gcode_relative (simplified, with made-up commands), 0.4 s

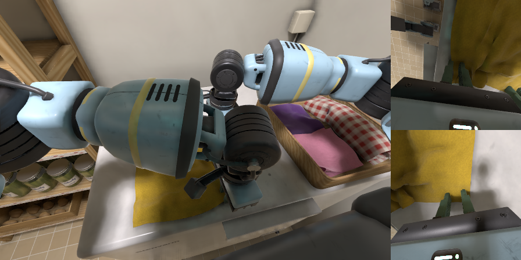R 509 -171 13, 0 1 -100, 100 -1 0, 25. L 326 -128 13, 0 0 -100, 100 0 0, 14. Base. Camera 211 -21 392, 65 -18 -74, -26 -96 0

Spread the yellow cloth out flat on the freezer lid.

T1 G91 G1 X10.5 Y-1.7 Z-0.6
T2 G91 G1 X0.0 Y0.1 Z-0.5
